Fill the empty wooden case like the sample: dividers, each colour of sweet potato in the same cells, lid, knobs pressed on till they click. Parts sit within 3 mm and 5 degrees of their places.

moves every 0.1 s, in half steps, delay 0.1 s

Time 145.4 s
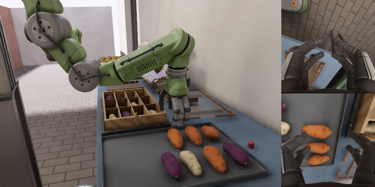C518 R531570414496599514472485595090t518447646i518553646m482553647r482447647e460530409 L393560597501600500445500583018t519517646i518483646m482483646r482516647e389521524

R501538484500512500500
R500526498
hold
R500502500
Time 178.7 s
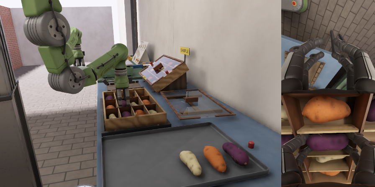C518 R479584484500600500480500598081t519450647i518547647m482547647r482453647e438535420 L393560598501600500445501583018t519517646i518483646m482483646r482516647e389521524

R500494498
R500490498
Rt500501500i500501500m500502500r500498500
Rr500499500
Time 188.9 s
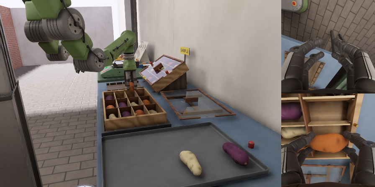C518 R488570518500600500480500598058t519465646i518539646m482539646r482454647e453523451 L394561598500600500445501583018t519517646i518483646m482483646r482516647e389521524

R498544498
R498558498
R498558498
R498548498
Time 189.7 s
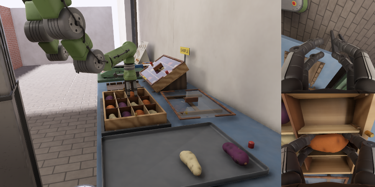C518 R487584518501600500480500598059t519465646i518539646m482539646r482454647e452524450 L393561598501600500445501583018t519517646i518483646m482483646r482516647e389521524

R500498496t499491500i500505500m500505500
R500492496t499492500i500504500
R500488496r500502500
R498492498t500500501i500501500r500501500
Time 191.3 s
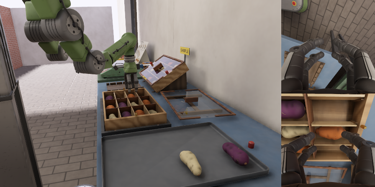C518 R489571514501600501474499597054t518465646i518536646m482535647r482465647e452525448 L393561598501600500445501583018t519517646i518483646m482483646r482516647e389521524

R536488391500468496500t500503500i500496500m500497500r500503500
R538496385500466498500t500504499i500495499m500495499r500505499
R541502383498464498500t500501500i500500501m500500501r500499500
R541504383500464496500
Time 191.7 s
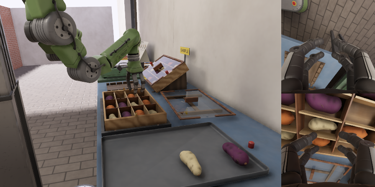C518 R498568489503600503450499587046t518469646i518531646m482530646r482470646e449530431 L393560598501600500445501583018t519517646i518483646m482483646r482516647e389521524

R538504387500464496500r500499501e479516444
R538504385500466496500e478512450
R540502385500466496500e480508458
R540502385500464496500e483504462
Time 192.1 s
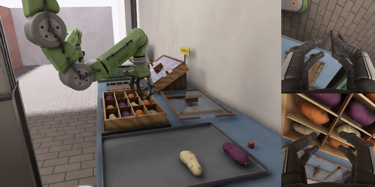C518 R505568469504600505433499574047t518469646i518532647m482531647r482469647e446533422 L393560598501600500445501583018t519517646i518483646m482483646r482516647e389521524

R540504385500464498500
R540504385500464498500
R541504383500466496500
R541504383500466496500
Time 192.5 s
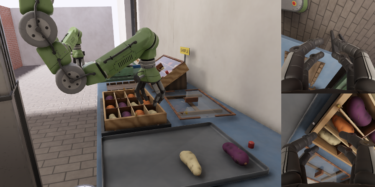C518 R514568443504600508415499552047t518469646i518532647m482531647r482469647e443533415 L393560598501600500445501583018t519517646i518483646m482483646r482516647e389521524

R540504385502464498500
R540504385502464498500
R540504385500466498500
R540502385500466498500
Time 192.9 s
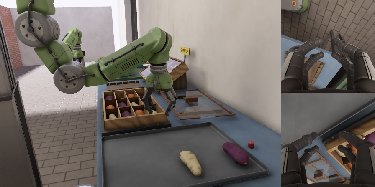C518 R521568423503599511405499533047t518469646i518532647m482531647r482469647e446532412 L393560598501600500445501583018t519517646i518483646m482483646r482516647e389521524

R540502385502464498500
R538502385502464498500
R540502385502466498500
R540502385502466498500
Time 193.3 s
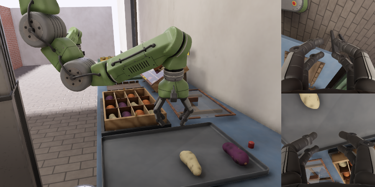C518 R529568400501599514400499508047t518469646i518532647m482531647r482469647e455528407 L393560598501600500445501583018t519517646i518483646m482483646r482516647e389521524

R540506385502466498500
R540512387502466498500
R535524401500468498500
R527536420500474500500
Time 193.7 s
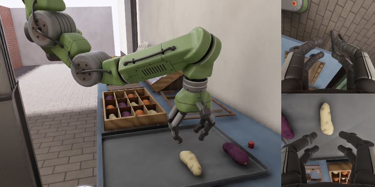C518 R538570377497599517401500484047t518469646i518532647m482531647r482469647e468522397 L394560597501600500445501583018t519517646i518483646m482483646r482516647e389521524

R514544455500484500500
R506542482498492498500
R500528498
hold
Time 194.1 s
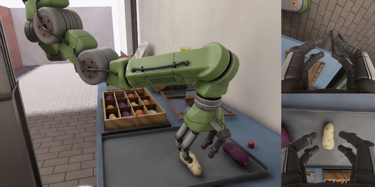C518 R541578369495598517404500474047t518469646i518532647m482531647r482469647e474519391 L394560597500600500445500583018t519517646i518483646m482483646r482516647e389521524

hold
R498502500500500500500
hold
R500506500
R500516500
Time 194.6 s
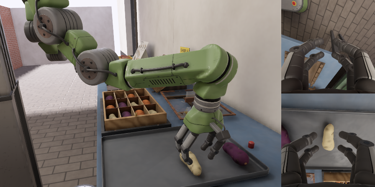C518 R540578369496599517404500474047t518469646i518532647m482531647r482469647e474520391 L394560597500600500445500583018t519517646i518483646m482483646r482516647e389521524

R500528502
R500540500500502500500
R500548500t500502501i500497500m500496500r500503500
R498542500t500508501i500491500m500491500r500509500
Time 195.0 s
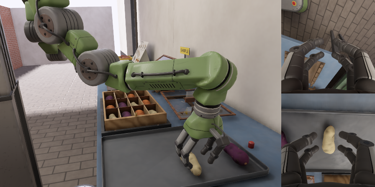C518 R541584369495598517403500474047t518469646i518532647m482531647r482469647e474521391 L394560597500600500445500583018t519517646i518483646m482483646r482516647e389521524

R498530500t500512500i500487500m500487500r500512500
R498516500t500513500i500487500m500487500r500513500
Rt500506499i500494499m500495499r500506499
R498504500t500502498i500496497m500494497r500506497
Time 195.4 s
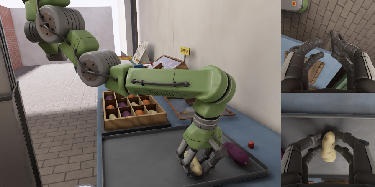C518 R541589369495598517403500474025t518480647i518521647m482522648r482477647e474521391 L394560597500600500445500583018t519517646i518483646m482483646r482516647e389521524

Rt500504497i500490495m500487495r500513495
Rt500509496i500483493m500480492r500521492
hold
Ri500486495
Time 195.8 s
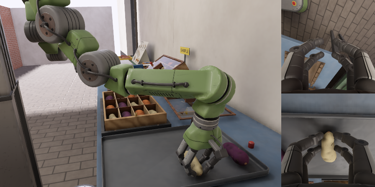C518 R541590369496598517403500474018t518484645i518518645m482520646r482477647e474521391 L394560597500600500445500583018t519517646i518483646m482483646r482516647e389521524

Rr500521492
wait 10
R498504502
hold
hold
hold
